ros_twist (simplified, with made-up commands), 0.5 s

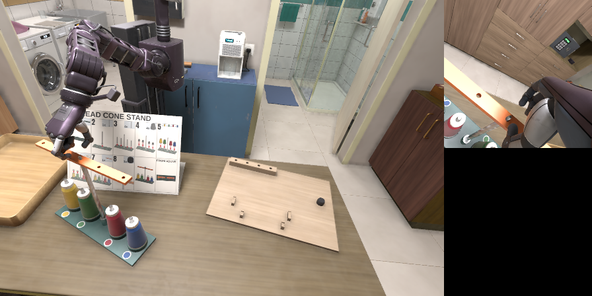R 230 -715 1143, 2 0 -100, -6 -100 0, 19, tips 14 17 90, 14 61 91, 5 36 62, -8 35 54, -18 33 49. Base. Camera 679 -1009 1516, -23 76 -61, 94 34 7

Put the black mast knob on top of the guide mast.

twist: {linear: {x: -0.001, y: 0.001, z: 0.005}, angular: {x: 0.00, y: 0.00, z: 0.00}}
gripper: {position: 0.024}
thumb: {thumb_x: 0.002, thumb_y: -0.007, thumb_z: 0.012}
index: {index_x: 0.000, index_y: 0.013, index_z: 0.016}
middle: {middle_x: -0.002, middle_y: 0.002, middle_z: 0.020}
ring: {ring_x: 0.000, ring_y: -0.002, ring_z: 0.003}
little: {little_x: 0.000, little_y: 0.000, little_z: 0.000}
cmd_vel: {linear: {x: 0.000, y: 0.000}, angular: {z: 0.000}}
